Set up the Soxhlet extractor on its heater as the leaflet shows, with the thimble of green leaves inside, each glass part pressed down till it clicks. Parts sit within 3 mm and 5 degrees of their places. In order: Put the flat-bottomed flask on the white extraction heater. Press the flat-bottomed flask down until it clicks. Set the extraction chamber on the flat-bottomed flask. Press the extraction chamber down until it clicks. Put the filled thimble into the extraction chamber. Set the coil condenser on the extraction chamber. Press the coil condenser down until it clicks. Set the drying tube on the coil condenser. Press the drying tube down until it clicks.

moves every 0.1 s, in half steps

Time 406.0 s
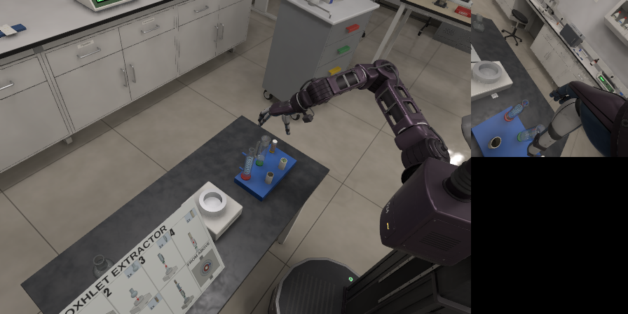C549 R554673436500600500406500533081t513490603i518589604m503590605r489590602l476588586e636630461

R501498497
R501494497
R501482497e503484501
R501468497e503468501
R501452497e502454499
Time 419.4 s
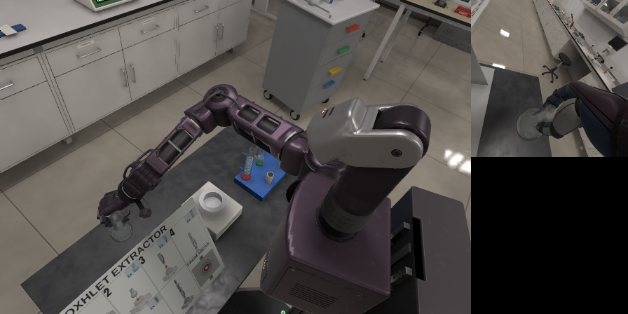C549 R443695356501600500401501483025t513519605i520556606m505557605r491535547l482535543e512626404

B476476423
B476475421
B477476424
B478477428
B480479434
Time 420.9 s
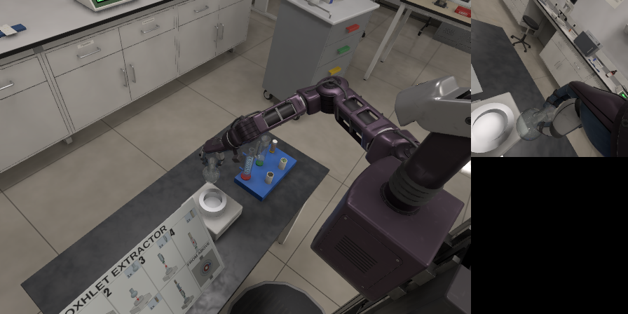C549 R503694410500600500403500526025t513519605i520556606m505557605r491535547l482535543e586626424

hold
R501494484
R506488467t502517495i499491497m500491496r500501500
R511484439t502524492i499488496m499488495
R514490424
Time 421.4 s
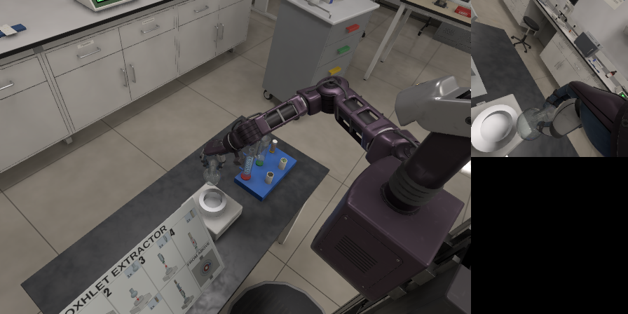C549 R504693404500600500403500526023t513520604i520555605m505556605r491536547l482535543e586626424

R513512426t502524492i498488496m500487495
R508534442
R505544465
R503540482
R501528496e496516495
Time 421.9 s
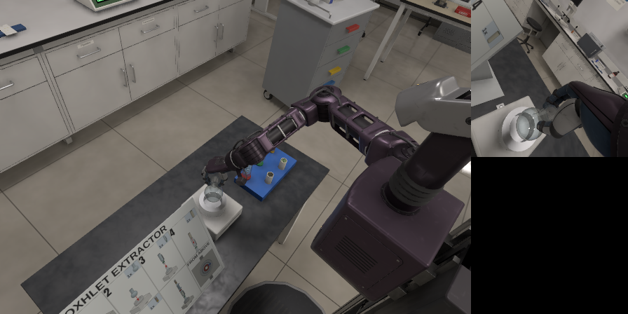C549 R506699393500600500403501526023t513520604i520555605m506556605r491536547l482535543e583634422

R500520497t501517496i499492498m499490497e497506498
R500516497
R500516497m499490496
R501522498m500490496
R501526498
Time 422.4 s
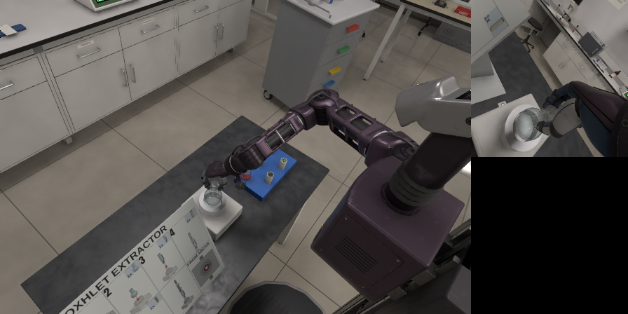C549 R506704393501600500403501526023t513519605i521554605m505556605r491536547l482535543e582636422

R500530497
R500530497
R500526497
R500522497
R501520498
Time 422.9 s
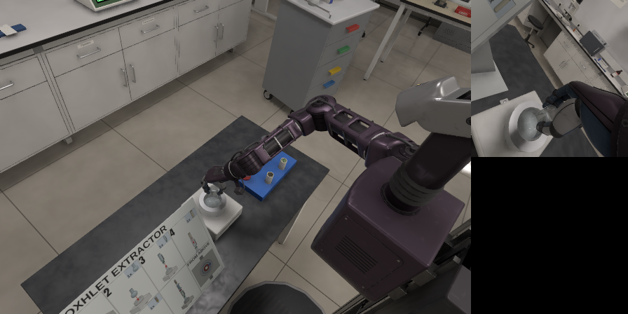C549 R506710393500600500403500526023t513519605i521554605m505556605r491536547l482535543e582640420

R501526498t501521494i498491497m500490496
R501528498t501523493i498490497m500489496
R501528498t501525492i498490497m500488496
R502520501
hold
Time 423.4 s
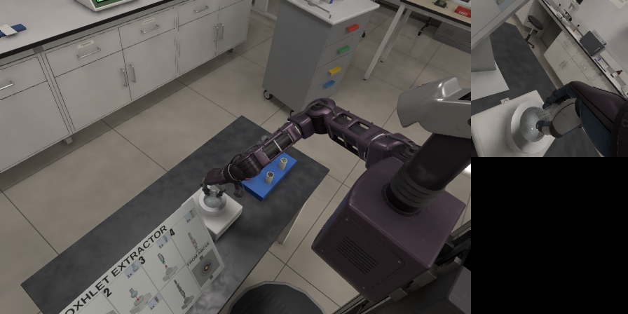C549 R506713392500600500403500526021t515520605i520552604m505555604r491536547l482535543e582642419

R503506502t499524492
R502494501
R502486501e499486504
R500482500e498480506
R501484498t500520494i498493498m499488496
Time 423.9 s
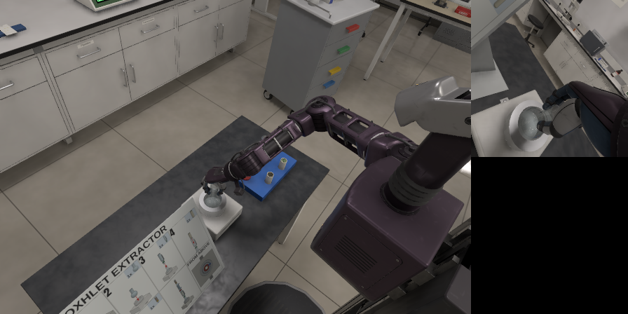C549 R506711393500600500403500526021t513521604i520552605m506557605r491536547l482535543e582640420

Rt500517495i499495498m499489496
hold
hold
hold
R500506497
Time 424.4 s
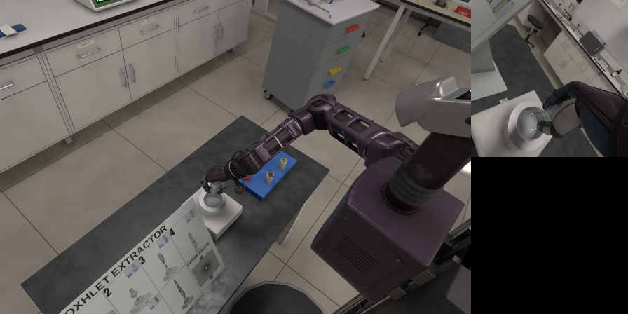C549 R507710393500600500403500526022t513521604i520553605m505557605r491536547l482535543e582639420

R500512497
R500512497
R500506497
hold
hold
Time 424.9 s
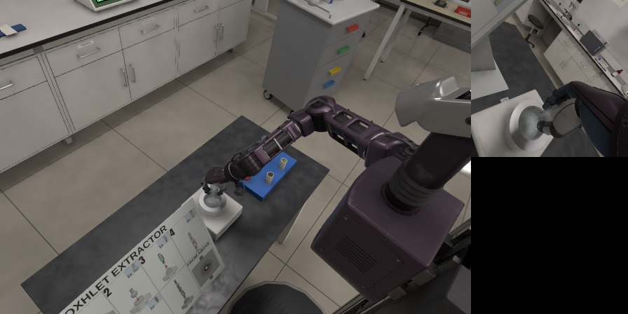C549 R507712393500600500403500526022t513521604i520553605m505557605r491536547l482535543e582641420

Rt500512497i499496499m500491497
R500496497t500504499i500499500m500497499
Rt500499500i500501500m500501500
R500494497t500497500i500503500m500503500
R501480498t500496500i500505500m500505500
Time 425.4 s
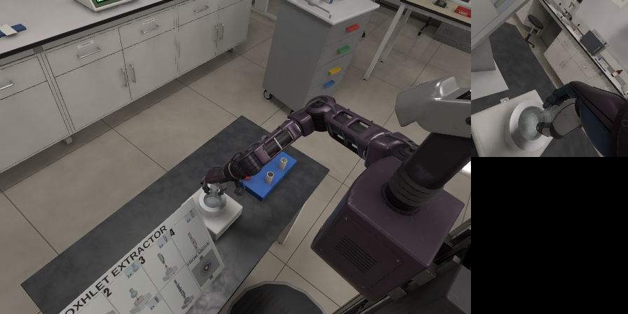C549 R507711393500600500403500526027t513518605i520555605m504559606r491536547l482535543e582640420

R501464498t500493499i500510500m500508499r500500503l500500501
R504454498t500496500m501505500r500499503l500498505
R504456498r500498506l500499503
R502470497t500501500r500500503
Rr500500503l501499502
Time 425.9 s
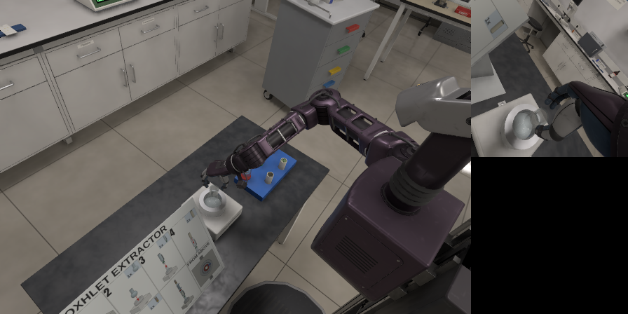C549 R507702393500600500403500526039t513513604i520565605m505565606r491535552l481534546e583635422

Rl501499503
Rr500500502
hold
Rr500500501l500500501
hold
Rr500499501
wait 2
R501500498t500511501i500489501m500489500
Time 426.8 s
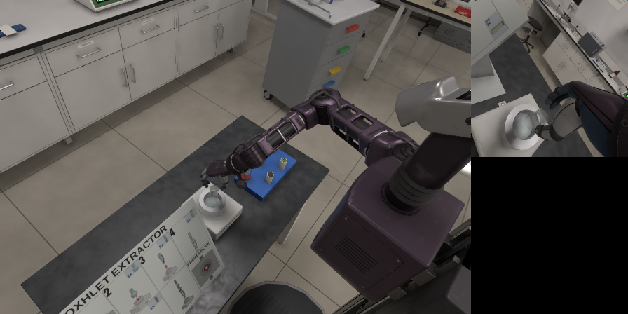C549 R507702393500600500403500526038t513514604i520564605m505565606r491534556l482533550e583635422

R501502498t500505500i499498500m500497499
Ri499497500m500496499
Rt500503500i500497500m500497500
R500500497t500510498i500492499m500494499r500500499l500500499
Rt500503500i500496500m500496500r501500500l501500500
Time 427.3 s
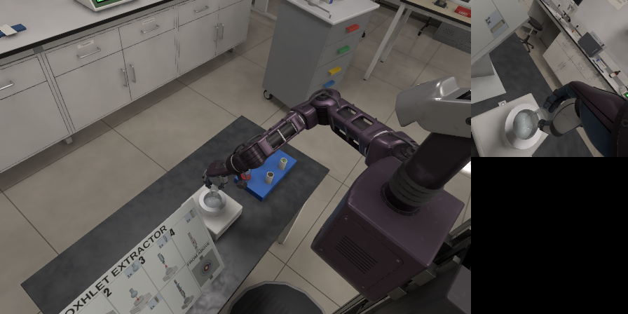C549 R507703393500600500403500526017t513525604i520555605m505555605r492534555l482533549e583636422

R500502497t500504499i500497499m500498499r500500499
Rt501510497i499495498m500495498r500500498l500501499
R500504497t500501500i500499500m500499500r499500500l500500501
R500506497t500507498i499496499m500496499r500500499l500500499
R501512498t499498501i500502501m500501501r500500501l500500501
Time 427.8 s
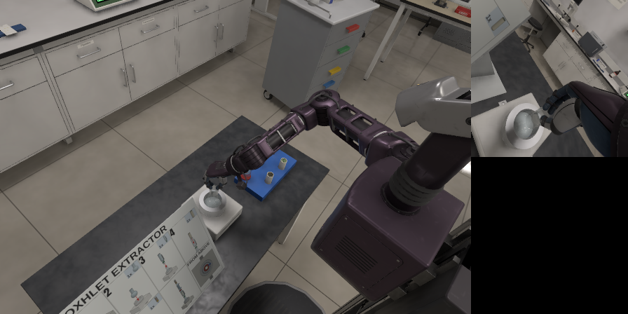C549 R507704393500600500403501526007t513531602i519551604m505551604r492534554l482533549e583636422

R501516498t500507498i500497499m500496499r500500499l500500499
R501518498t499493502i501504501m500503501r500500501l500500501
R502522497i501505502m500504502
R504522498i501507503m500506503
Rt500493502i501508503
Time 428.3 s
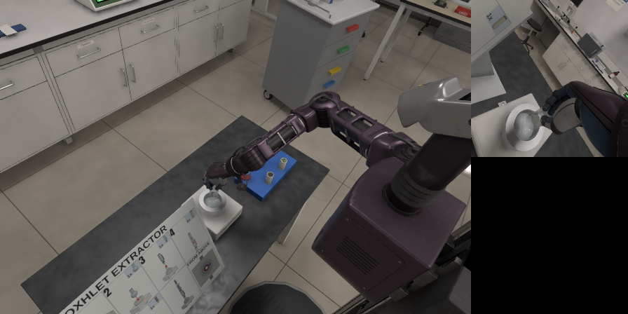C549 R507705393499600500403499526006t512531603i519549603m505550603r492534555l482533550e584637421

R503514500t500492502i501509503m500507503e498502499
R504504498t500490503i502510504m500507504e497494500
R502494497t500489503i502510504m500507504e498486503
R502488497t501489503i502509503m500506503
Rt500499500i501505501m500504501
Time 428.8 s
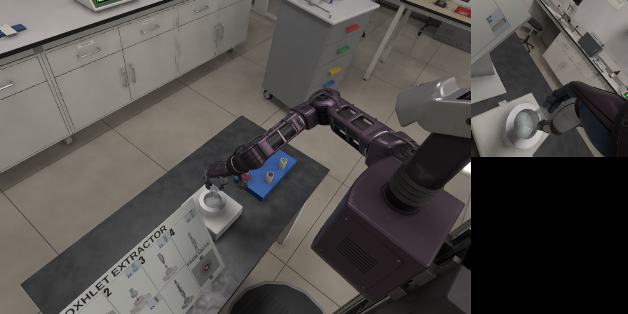C549 R507703393500600500403500526026t513520606i521559608m505558607r492534555l482533550e583635422

R498492499t500503499i499497499m500500499
Rt500504499i499495498m500497498
Ri499495498m500496498
hold
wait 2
R504480501t500489499i500512500m500512500
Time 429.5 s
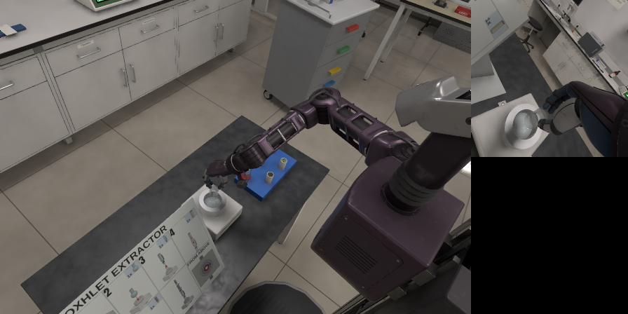C549 R507702393500600500403500526017t513524605i520554605m505554605r492534555l482533550e583635422

R510460510t500477499i500523500m500523500
R529446535t500479500
R550446562t500487500
R566454583e598450527
R575470592e599456518
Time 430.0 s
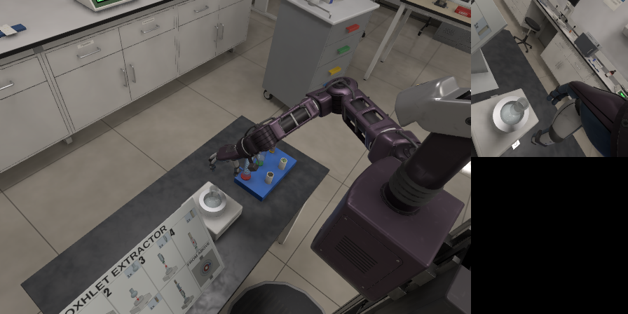C549 R516692403500600500403500526062t513502605i520576605m505577605r492534555l482533550e596626427

R578482594500502500500e602466511
R578490594e600470504
R577496595
R579500597
R579500597
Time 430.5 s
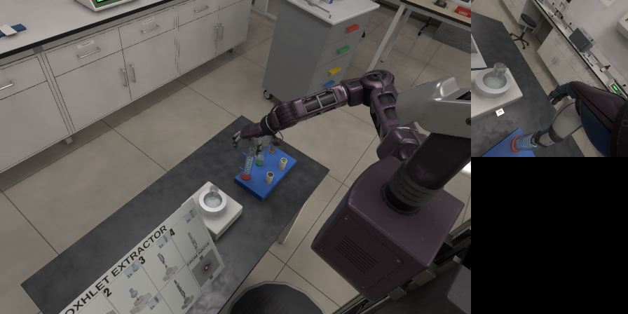C549 R535690427500600500404500526063t513501605i520577605m505577605r492534555l482533550e619619427

R577502595
R576506594
R570512588e540494491
R553520567e523500494
R535528541e506504499
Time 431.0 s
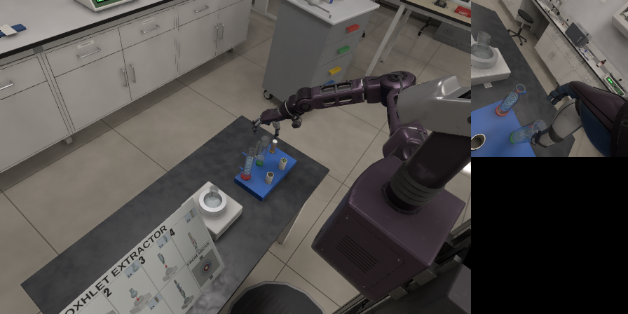C549 R552692449500600500404500527063t513501605i520577605m505577605r492534555l482533550e631617425

R516522516e500508500
hold
hold
R500500497
hold
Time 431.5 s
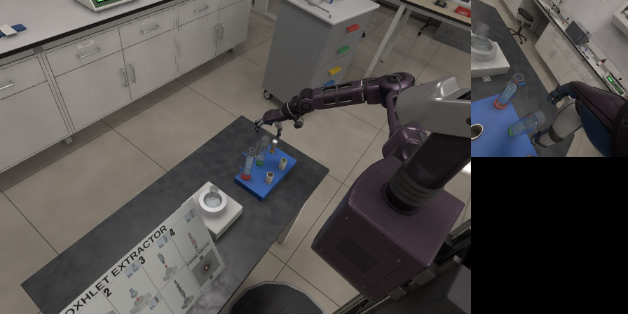C549 R554695451500600500404500527063t513501605i520577605m505577605r492534555l482533550e631618425

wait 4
R498498496
hold
R498498496
hold
hold
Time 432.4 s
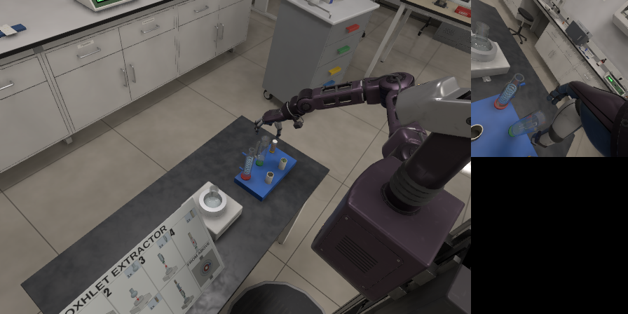C549 R554695451500600500404500527063t513501605i520577605m505577605r492534555l482533550e630618425

R500516497t500504500i500495500m500495500
R498532499
R498548499t500504500i500495500m500495500
R500552500t500504500i500495500m500495500
R501544498t500504500i500495500m500495500e490528500
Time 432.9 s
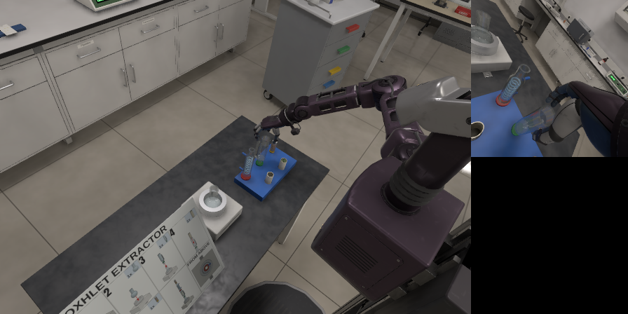C549 R554704451500600500404500527051t513506605i520569605m505570605r492534555l482533550e627622426

R500530497t500504500i500495500m500495500e496524499
R500514497t500504500i500495500m500495500
Rt500504500i500495500m500495500
Rt500504500i500495500m500495500
Rt500504500i500495500m500495500
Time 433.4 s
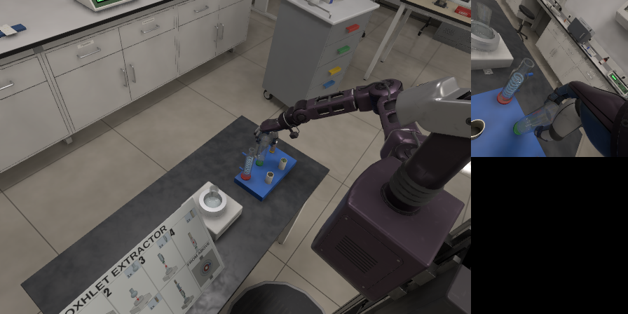C549 R554707451500600500404500527037t513512605i520562605m505562605r492534555l482533550e627625426

Rt500505500i500495500m500495500
Rt500505500i500495500m500495500
Rt499500500i500497500m501500500
Rt500505499m500499499
Rt501510498i499497499m500497498r500500498l500500498
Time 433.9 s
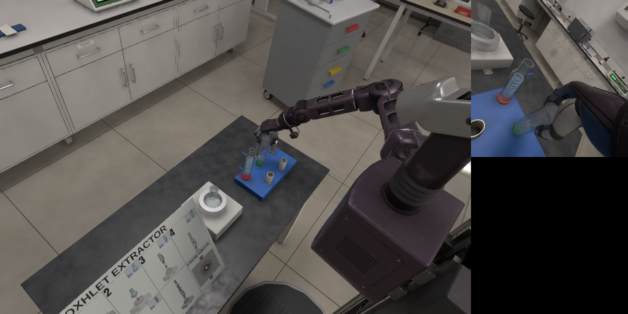C549 R554707451500600500404500527032t513514605i520558606m505560605r492534555l482533550e627625426

R500496497t501514497i499495498m500494498l501500498
R500482497t501512498r500500497
R500462497t501512498i499493498m500493498l501501498
R500442497i499493499r500500498
R499428494r500500498l500500498
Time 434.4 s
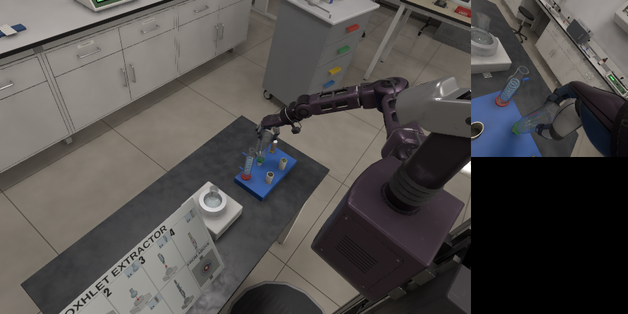C549 R554699451500600500404500527031t513515604i520558605m506559605r492534552l483534547e629622425

R496408495
R496390492r500500498l500500498
R492380490
R490380486r500500498l500501498e521458490
R485380480
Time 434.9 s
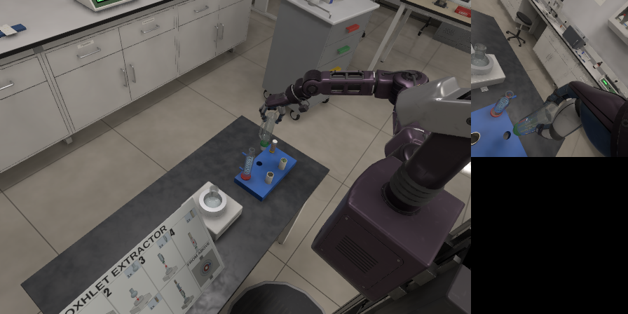C549 R552673450500600500404500527031t513515604i520558605m506559605r492534549l482534544e636615423

R479380473
R472386463r500501499l500501499
R463394455
R452412440
R441430427e459454506
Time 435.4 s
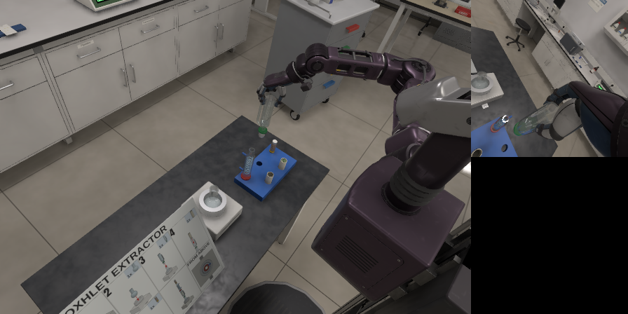C549 R544649439500600500404500527031t513515604i520558605m506559605r492534548l482535543e634606423

R431458413r500501499
R426486410
R424510406
R426526407
R426534407
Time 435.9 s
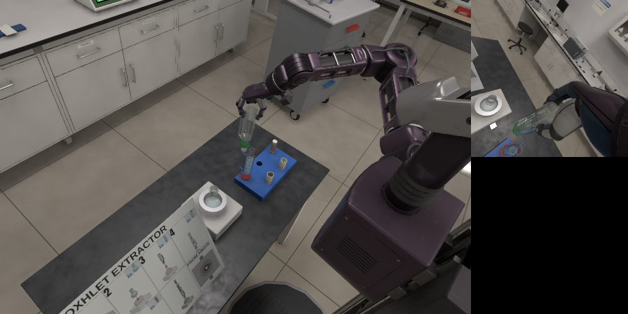C549 R527649418501600500404501527031t513515604i520558605m506559605r492535547l482535543e617598425

R428536408e406492502
R428538408e397496497
R429538409e396502491
R435542415e397514487
R444544427e413518485
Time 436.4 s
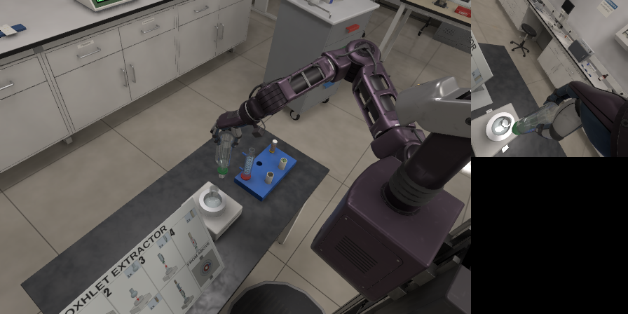C549 R510658398501600500404501527031t513515604i520558605m506559605r492535547l482535543e593598424

R464542450
R482538473
R496524492
R501510496
hold
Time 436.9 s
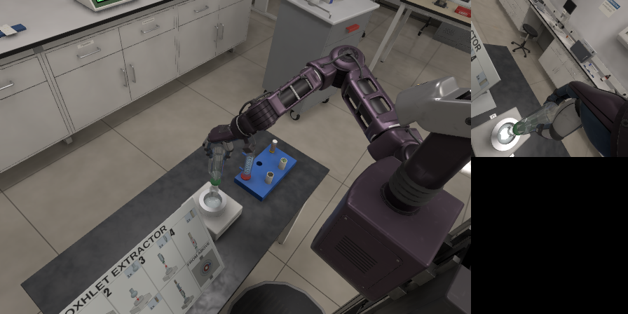C549 R507665393500600500404500527031t513515604i520558605m506559605r492535547l482535543e584602423

hold
R500498497
hold
hold
hold
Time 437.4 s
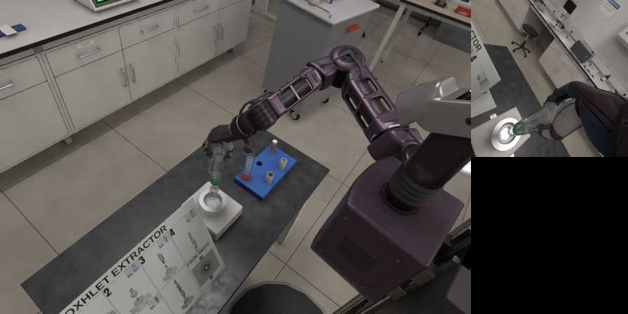C549 R507665393500600500404500527031t513515604i520558605m506559605r492535547l482535543e584602423

hold
hold
hold
R500502497
R498508496
R496512495
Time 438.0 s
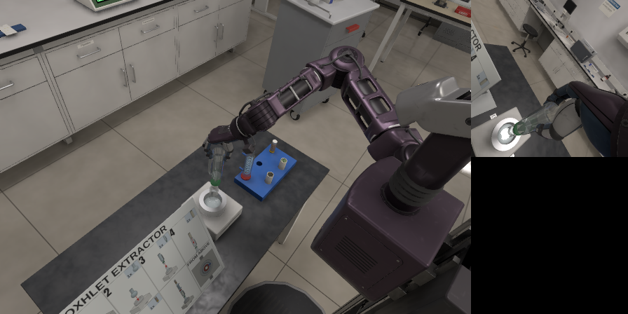C549 R507666393500600500404500527031t513515604i520558605m506559605r492535547l482535543e584603423

R498514496
R500514497
R500514497
R500510497
hold
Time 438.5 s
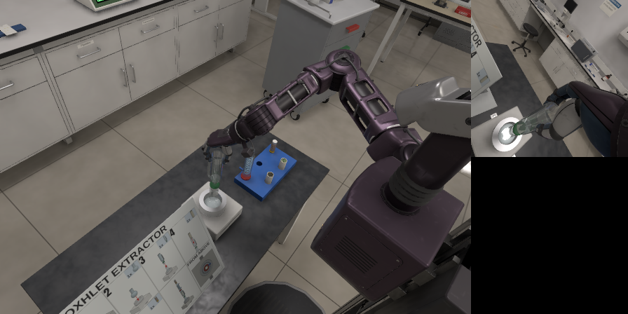C549 R506669393500600500404500527031t513515604i520558605m506559605r492535547l482535543e583605423

hold
hold
R501506496
R501516496
R502524497
R501522498
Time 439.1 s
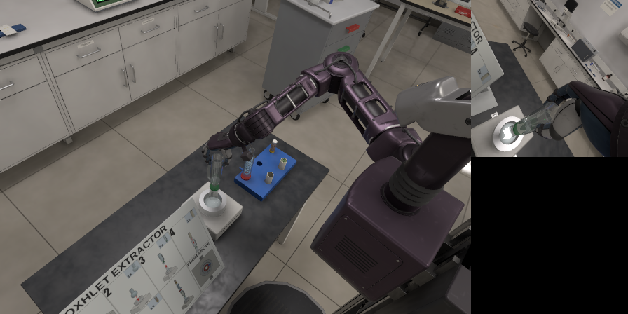C549 R506672393500600500404500527031t513515604i520558605m506559605r492535547l482535543e583607423

R500514497
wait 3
Rt501509499i500495499m499495499r500501500
R500498497t500503500i500498500m500498500
Rt500499500i500501500m500501500r500499500
R501494498t500497500i500503500m501503500r500499500
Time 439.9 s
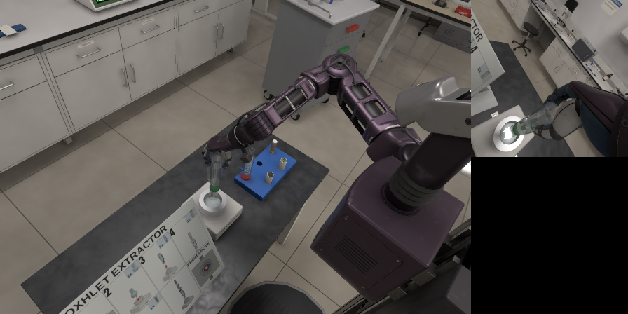C549 R506673393500600500404500527034t513513605i520559606m505560605r492535547l482535543e582609423

R501482498t500496500i500505500m500505500
R503466500t500495500i500509500m500507500r500500503l501498502
R506456499t500498500i500507500r500499503l500498505e509464497
R506456499r500499506
R503472500t500501500l500500502
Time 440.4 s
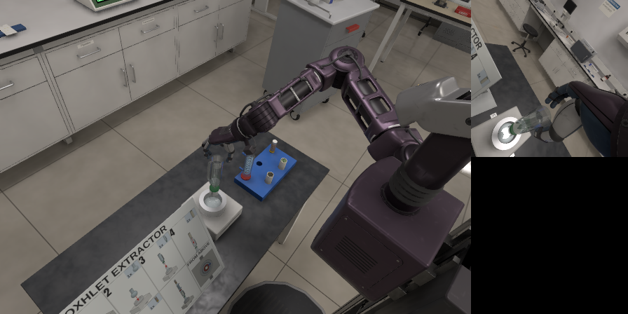C549 R507665393500600500404500527045t513510605i520568606m506568605r492534552l482533547e584603423

Rr500499503l500500501
R500498497r499500503l501500502
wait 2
Rl500500501
Rt500506500i500494500m500494500
Rt500502500i500499500m500499500
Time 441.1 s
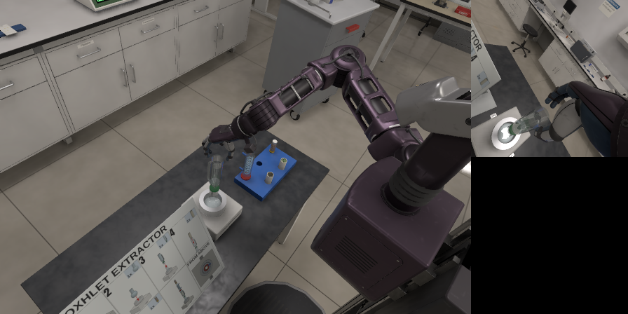C549 R507665393500600500404500527043t513511605i520567606m506566605r491534556l482533550e585602423

R501502498t500510499i499495499m500495499r500500499l500500499
Rt500504500i500494500m500495500r501500500l501500500
Rt500504500i500495500
R500500497t500503500i500496500m500496500l500500501
R500502497m500499500
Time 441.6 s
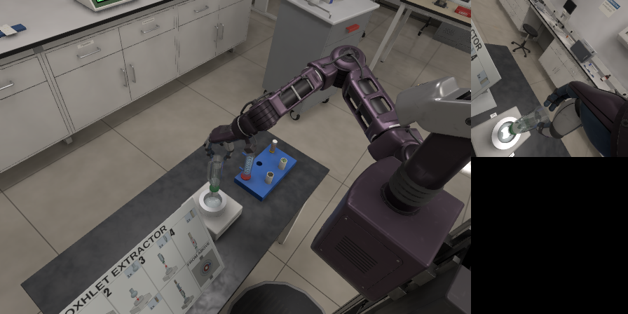C549 R507665393500600500404500527028t513519604i520560605m505559605r492534556l483533550e585602423

Rt501512497i499494498m500495498r499500498l500500499
Rt500503500i500498500m500498500r499500500l500500499
R500502497t500510498i500495499m500494499r500500498l500500498
R500506497t499500500i500501500m500500501r500500501l500500501
R500512497t499495501i500502501m500502501
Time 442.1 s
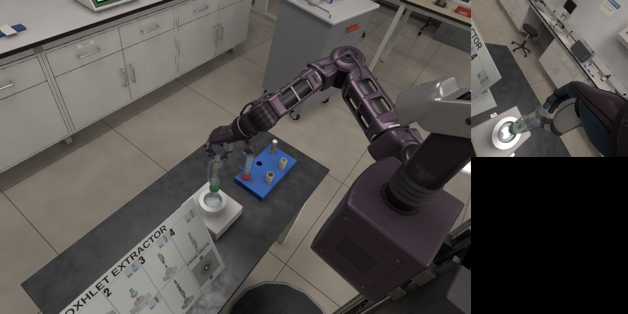C549 R507666393500600500404500527013t513529603i520554604m505554604r492534554l482533549e585603423

R500516497m500503501
R501520496
R501524498501502498500t500494502m500502501
R500526500i501504501m500503501
Rt500493502
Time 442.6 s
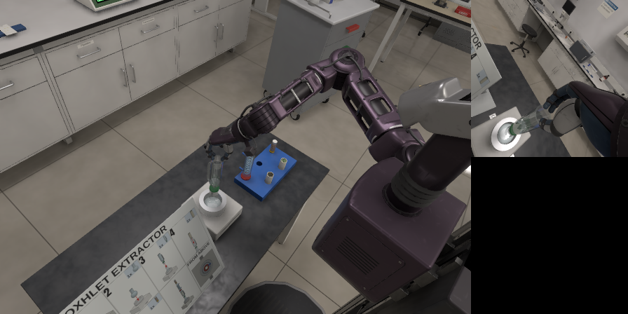C549 R507667393499600501404499527017t513526603i519555605m505556605r492534556l482533550e584604423

R500516500500500497500t500492502i501504501
R500508500t500490502i501504501
R500498500i501505501m500503501
R501490498t500489501
R500488497t500499500
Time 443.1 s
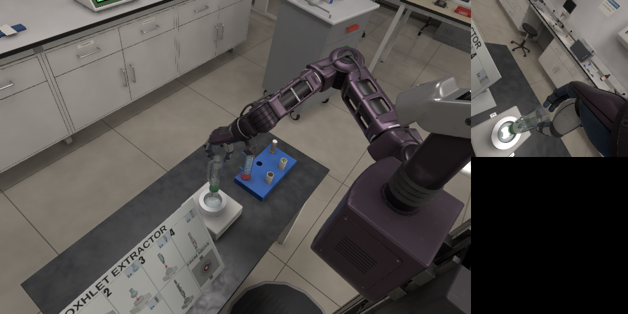C549 R508666393500600500404500527029t513517605i521559606m505559606r492534556l482533550e585604423

Rt500504499i500499500m500499500
Ri499498500m500498500
Ri499498500
Rt500502500
R500502497
R500506497
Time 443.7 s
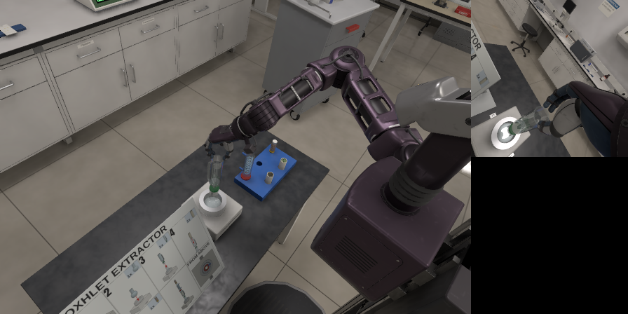C549 R507665393500600500404500527024t513521604i520558606m505557606r492534556l482533550e585603423

R500514497
R500520497
R501524496
R502530497
R504532498i501500500m500501500
